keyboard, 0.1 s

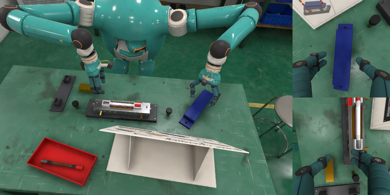R -161 651 529, 17 98 -8, -6 -7 -100, 48, tips 0 -33 145, 12 32 147, -12 32 147. L 291 680 496, -7 94 -33, -79 15 60, 74, tips 0 46 145, 12 -45 147, -12 -45 147. Base. Camera 757, 5 81 59, 100 -6 0

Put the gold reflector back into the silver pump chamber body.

R> a17 f1 w13 k1 l2
